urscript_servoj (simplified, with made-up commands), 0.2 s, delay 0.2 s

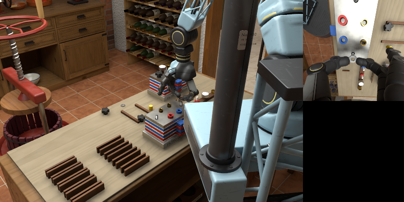R joints -1 39 19 123 -31 23 8, 572 157 162, 0 0 -100, 80 61 0, 16, tips 0 -22 158, 30 101 173, 0 17 160, -30 100 173. Torso joints 685. Base. Camera -529 393 810, 86 -8 -51, -10 -99 -1
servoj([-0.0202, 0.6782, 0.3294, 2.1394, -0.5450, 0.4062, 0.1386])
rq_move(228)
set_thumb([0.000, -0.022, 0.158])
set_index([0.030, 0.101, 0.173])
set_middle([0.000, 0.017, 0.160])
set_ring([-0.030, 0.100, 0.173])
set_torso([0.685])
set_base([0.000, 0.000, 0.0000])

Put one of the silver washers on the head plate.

servoj([-0.0359, 0.7135, 0.3096, 2.1295, -0.5550, 0.3869, 0.1461])
rq_move(253)
set_thumb([0.000, -0.018, 0.156])
set_index([0.030, 0.101, 0.174])
set_middle([0.000, 0.011, 0.158])
set_ring([-0.030, 0.101, 0.173])
set_base([0.000, 0.000, -0.0001])
